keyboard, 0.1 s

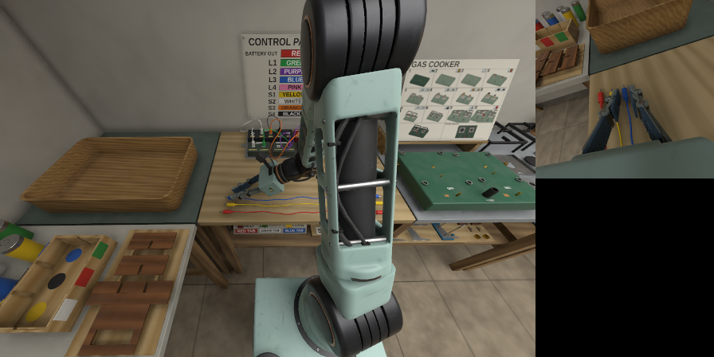R -111 527 382, -82 58 4, 4 0 100, 21. Base. Camera 565, 0 76 65, 100 0 0

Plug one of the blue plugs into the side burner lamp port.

> a2 f6
